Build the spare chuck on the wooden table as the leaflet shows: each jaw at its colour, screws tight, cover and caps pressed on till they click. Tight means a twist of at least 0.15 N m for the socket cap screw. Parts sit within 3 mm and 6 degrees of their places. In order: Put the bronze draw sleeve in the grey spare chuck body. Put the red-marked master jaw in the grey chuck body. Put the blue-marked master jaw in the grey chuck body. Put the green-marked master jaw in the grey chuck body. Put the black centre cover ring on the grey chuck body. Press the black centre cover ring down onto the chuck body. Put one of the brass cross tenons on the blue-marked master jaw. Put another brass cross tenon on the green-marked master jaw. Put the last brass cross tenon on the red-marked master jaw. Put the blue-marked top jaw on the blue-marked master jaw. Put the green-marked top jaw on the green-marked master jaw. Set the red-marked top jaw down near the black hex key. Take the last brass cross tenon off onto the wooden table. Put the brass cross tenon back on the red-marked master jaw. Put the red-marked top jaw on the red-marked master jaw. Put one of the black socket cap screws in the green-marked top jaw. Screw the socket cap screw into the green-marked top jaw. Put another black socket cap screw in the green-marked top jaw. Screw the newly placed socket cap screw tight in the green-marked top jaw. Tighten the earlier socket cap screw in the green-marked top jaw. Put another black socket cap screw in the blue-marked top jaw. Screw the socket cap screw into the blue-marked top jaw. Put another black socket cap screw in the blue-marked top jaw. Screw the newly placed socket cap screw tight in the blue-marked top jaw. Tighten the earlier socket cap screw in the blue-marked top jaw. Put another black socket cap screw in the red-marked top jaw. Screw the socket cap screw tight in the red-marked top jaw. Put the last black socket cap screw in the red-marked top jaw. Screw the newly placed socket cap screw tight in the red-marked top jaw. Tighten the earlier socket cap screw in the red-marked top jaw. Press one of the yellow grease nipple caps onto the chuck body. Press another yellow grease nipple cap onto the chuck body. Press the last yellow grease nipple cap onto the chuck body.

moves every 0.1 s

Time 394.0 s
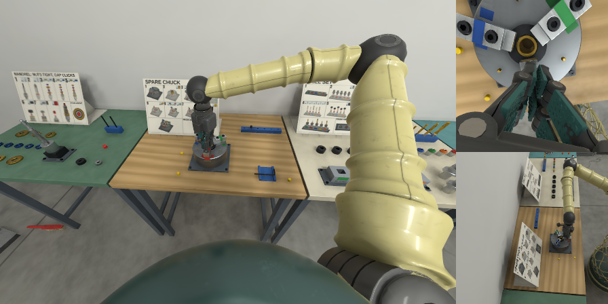C545 R479610375500600500586500448003e596530365 E485545

R499500499500493500510
R500500499500474500505e502507502
R500501499500456500500e503513504
R500501500500449500500e503514504
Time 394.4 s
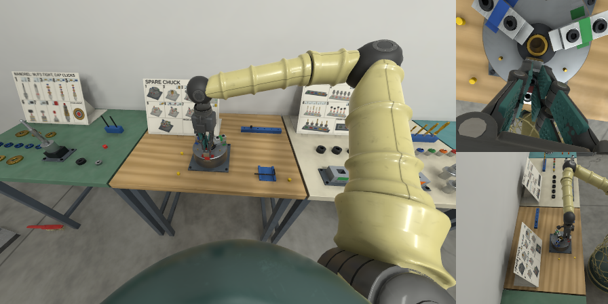C545 R479610375500600500600500492011e597533366 E485545

R499500500500448500500e502513504
R499500500500448500500e501513504
R500500500500448499500e501512504
R500500500500448499500
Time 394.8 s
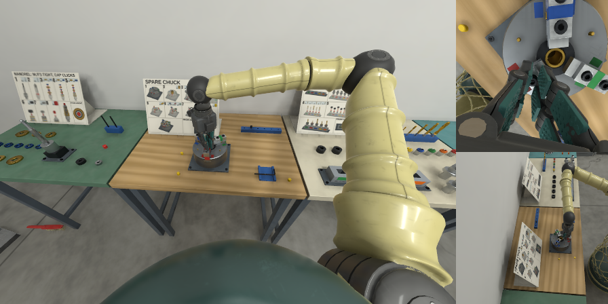C545 R479610375500600500582500557011e598538368 E485545

R500500500501448500500e501512503
R499500499500448500500
R500500500500447500500e501512503
R500500500500448500500e502513503
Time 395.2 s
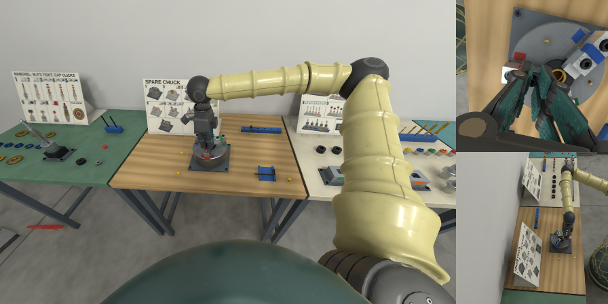C545 R479610375500600500507500600011e598543369 E485545

R500500500500449500489
R499500500500475500500e500504501
R499500499500517500500e499499500
R500500499500544500500
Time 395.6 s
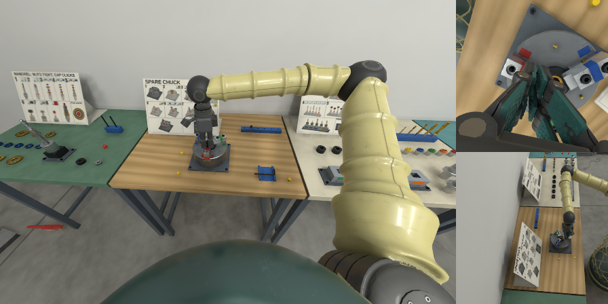C545 R479610375500600500496500600003e598545369 E485545

R500500499500552500500e499489497
R500500499500553500500e499492498
R500500500500552500500
R499500500500552500500e498488497
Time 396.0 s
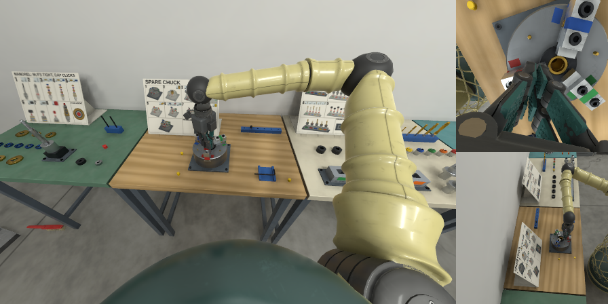C545 R479610375500600500568500573003e598540368 E485545

R499500500500552500500e498492498
R500500500500552500500
R500500500500552500500e498487496
R499500499500552500500e498490497
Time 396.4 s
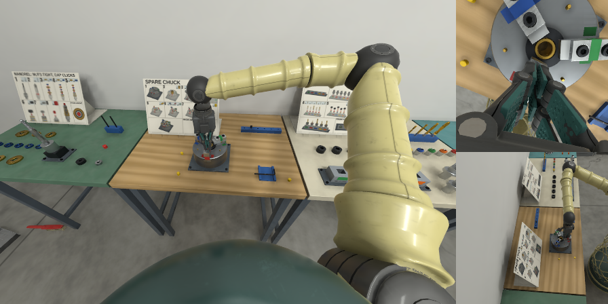C545 R479610375500600500600500502003e597534367 E485545

R499500499500552501500
R500500500500545501510e498488496
R500500500500508500505
R499501500500469500500e502510503
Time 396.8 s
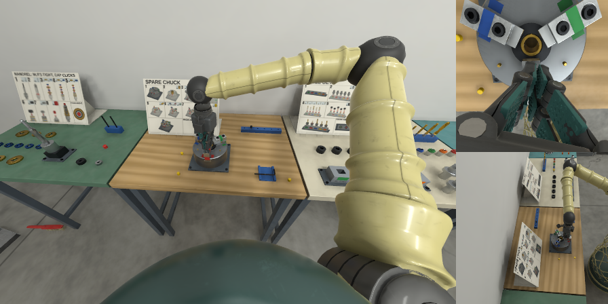C545 R479610375500600500595500470003e596531366 E485545

R500501500500451500500e503514504
R500501500500448500500e504514504
R499501500500448500500e502513504
R499500500500447500500e502513504
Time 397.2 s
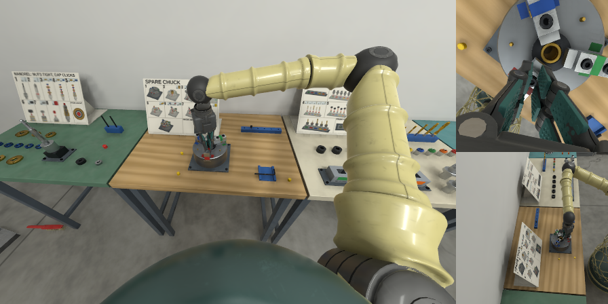C545 R479610375500600500589500545011e597536367 E485545

R500500500500447500500e502514504
R500500500501448500500e501512503
R500500499501448500500e501512503
R499500499500448499500
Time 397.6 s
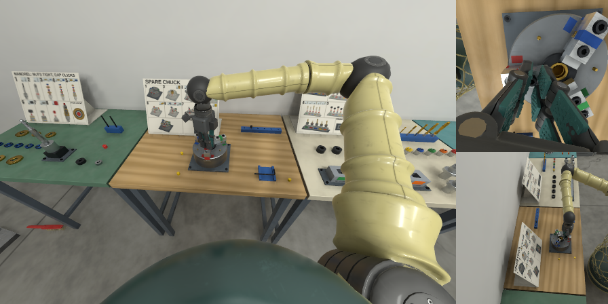C545 R479610375500600500530500595011e598542369 E485545

R500500500500448499500e500510503
R500500500500448500500
R500500500500468500489e501509502
R500500500500509500500
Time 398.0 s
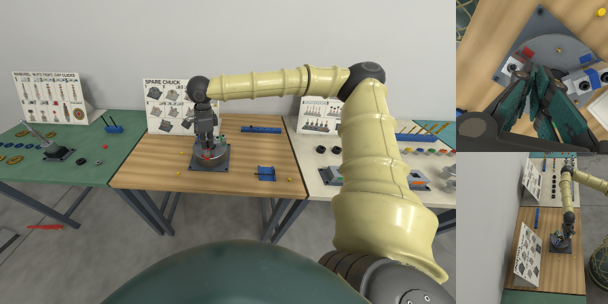C545 R479610375500600500476500597005e598546370 E485545

R499501500500541500500e499492498
R499501500500551500500e499490498
R499501500500552500500e499490498
R500501500500553500500e499489497
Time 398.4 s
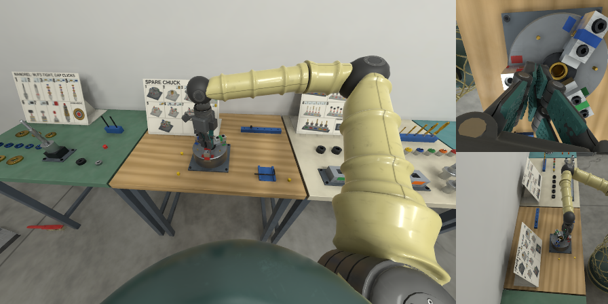C545 R479611375500600500549500587003e598542369 E485545

R500501500500552500500e498490497
R500501500500552500500e499489497
R499501500500552500500e498488497
R499501500500552500500e498489497
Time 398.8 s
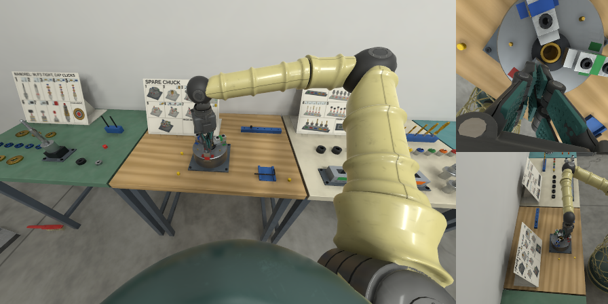C545 R479610375500600500597500526003e597537368 E485545

R499500500500552500500
R500500500500552500500e498487496
R500501499501549500510
R500501499500517500505e500497499
